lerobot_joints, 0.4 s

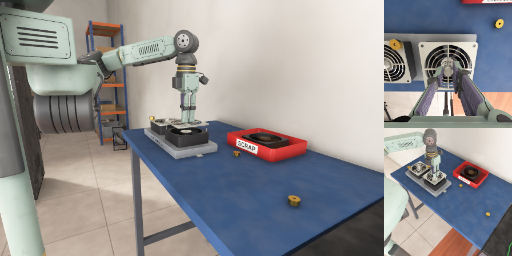R joints -65 106 68 122 64 99 -48, 590 0 116, -1 0 -100, -25 -97 0, 20. Torso joints 579. Base. Camera 95 -542 255, 68 70 -24, 72 -69 1
{"j1.pos": -65.2, "j2.pos": 105.6, "j3.pos": 67.8, "j4.pos": 122.2, "j5.pos": 64.3, "j6.pos": 99.5, "j7.pos": -47.6, "grip.pos": 17, "t1.pos": 579.4, "forward.pos": 0.0, "left.pos": 0.0, "turn_left.pos": 0.0}

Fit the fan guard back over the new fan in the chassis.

{"j1.pos": -65.4, "j2.pos": 105.0, "j3.pos": 68.6, "j4.pos": 123.0, "j5.pos": 65.3, "j6.pos": 98.9, "j7.pos": -47.6, "grip.pos": 10, "t1.pos": 579.5, "forward.pos": 0.0, "left.pos": 0.2, "turn_left.pos": 0.0}
